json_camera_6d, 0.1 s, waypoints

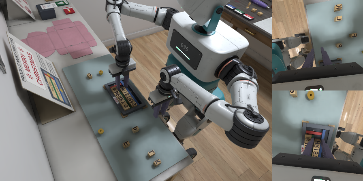R -78 -21 1047, -7 65 76, 86 -35 38, 33. L 108 107 898, -7 65 76, -86 35 -38, 30. Base. Camera 1626, 7 -65 -75
{"right": {"position": [-0.078, -0.021, 1.047], "rotation": [-0.510, -0.673, 0.536, 0.857, -0.349, 0.378], "gripper": 0.033}, "left": {"position": [0.108, 0.107, 0.898], "rotation": [0.509, 0.675, -0.534, -0.858, 0.349, -0.377], "gripper": 0.030}, "base": [0.000, 0.000, 0.000]}

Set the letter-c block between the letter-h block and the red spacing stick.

{"right": {"position": [-0.078, -0.024, 1.044], "rotation": [-0.510, -0.672, 0.536, 0.857, -0.349, 0.379], "gripper": 0.033}, "left": {"position": [0.108, 0.106, 0.898], "rotation": [0.518, 0.668, -0.534, -0.853, 0.356, -0.382], "gripper": 0.030}, "base": [0.000, 0.000, 0.000]}
